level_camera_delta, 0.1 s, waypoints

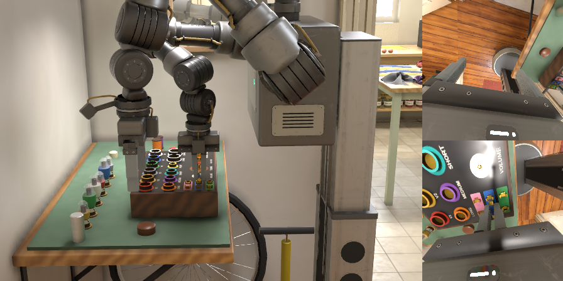R -40 526 1433, 0 100 0, 100 0 0, 9. L -151 370 1022, 0 100 0, -1 0 100, 110. Base. Camera 644, 0 29 96, 100 2 0

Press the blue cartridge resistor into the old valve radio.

R500499500501500500492 L500500500 B500500500
